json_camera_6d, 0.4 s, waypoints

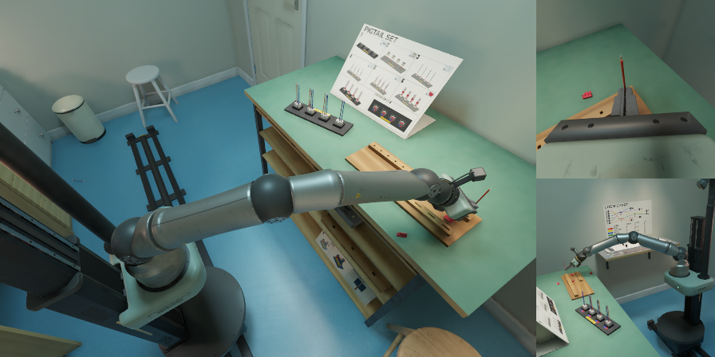R 553 72 690, 87 26 43, 8 77 -64, 2. Base. Camera 697, -8 -63 -77
{"arm": {"position": [0.553, 0.072, 0.690], "rotation": [0.493, -0.586, -0.643, 0.081, 0.767, -0.637], "gripper": 0.002}, "base": [0.000, 0.000, 0.000]}

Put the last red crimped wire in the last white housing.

{"arm": {"position": [0.434, 0.012, 0.736], "rotation": [0.502, -0.576, -0.645, 0.063, 0.768, -0.637], "gripper": 0.000}, "base": [0.000, 0.000, 0.000]}
